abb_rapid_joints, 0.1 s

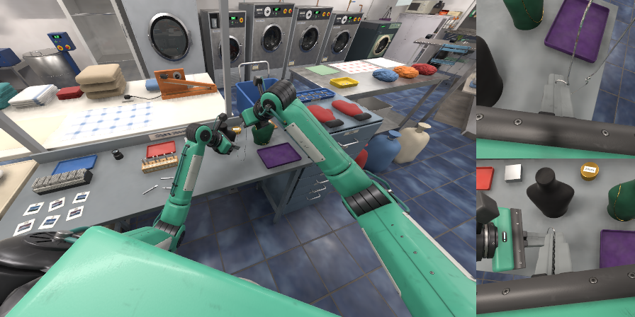R joints 65 2 -52 93 -133 86 19, 639 146 1110, 42 50 -76, 76 -65 -1, 1. L joints 24 10 -2 112 38 -91 157, 644 186 981, 58 -49 -65, -65 -76 -1, 0. Torso joints 664. Camera 133 25 1456, 67 20 -72, 29 -96 0
T_ROB_R: MoveAbsJ [65.1,2.1,-51.7,92.7,-133.4,86.1,19.2], vmax, fine, tool0;
T_ROB_R: g_MoveTo 1.1;
T_ROB_L: MoveAbsJ [23.6,10.0,-1.7,112.3,38.1,-90.5,156.8], vmax, fine, tool0;
T_ROB_L: g_MoveTo 0.0;
Set_torso [663.9];

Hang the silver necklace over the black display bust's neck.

T_ROB_R: MoveAbsJ [64.4,2.0,-51.9,89.3,-134.3,81.7,16.9], vmax, fine, tool0;
T_ROB_R: g_MoveTo 4.7;
T_ROB_L: MoveAbsJ [25.6,12.8,1.8,112.1,41.8,-94.3,156.0], vmax, fine, tool0;
